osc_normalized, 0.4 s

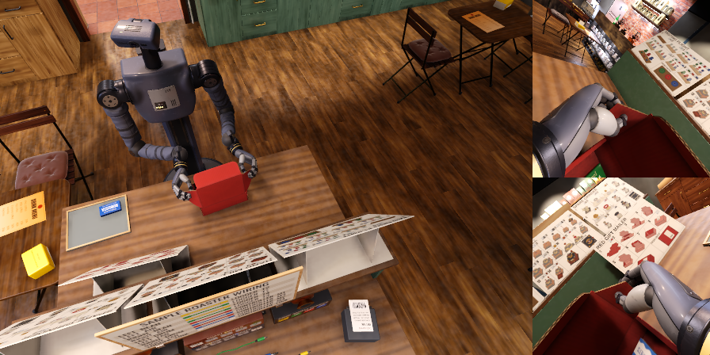R 539 3 181, 85 49 -18, 50 -87 1, 0, tips 15 44 121, 20 56 123, 4 58 125, -12 67 121, -28 72 109. L 519 273 180, 92 -35 -17, -35 -94 1, 0, tips 15 -44 121, 20 -57 123, 5 -59 125, -13 -66 121, -28 -74 109. Base. Camera 1353 106 1382, -54 17 -82, 31 95 -1

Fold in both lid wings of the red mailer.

[-0.062, 0.081, 0.000, -0.003, 0.004, -0.040, 1.00, -0.005, -0.006, 0.007, 0.000, 0.000, 0.000, 0.001, -0.006, -0.001, 0.000, -0.006, 0.000, -0.001, -0.016, 0.001, -0.051, -0.087, -0.002, 0.005, 0.001, 0.043, 1.00, 0.000, 0.000, 0.000, 0.002, -0.006, 0.003, 0.000, 0.006, -0.003, 0.003, 0.006, -0.002, -0.002, 0.012, 0.000, 0.000, 0.000, 0.000]
